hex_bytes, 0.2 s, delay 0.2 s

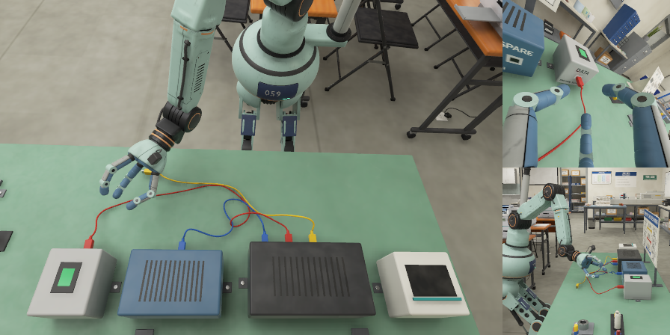R -279 602 284, -53 27 -80, -85 -17 50, 56, tips 0 -36 146, 31 18 147, -31 18 146. Base. Camera 713, 5 85 53, 100 -6 0

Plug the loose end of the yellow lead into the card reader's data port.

75484D6FF61266C7B0823800800800800800800800800800800800800
